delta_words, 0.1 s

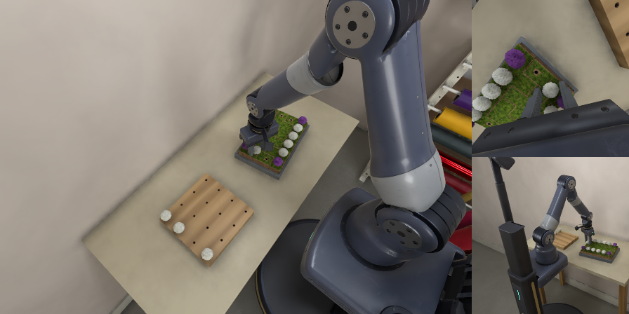R 66 696 452, -1 100 0, -88 -1 -48, 37. Base. Camera 770, -1 86 52, 100 1 0

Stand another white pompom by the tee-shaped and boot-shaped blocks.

R left 1 up 21 near 1 B500500500
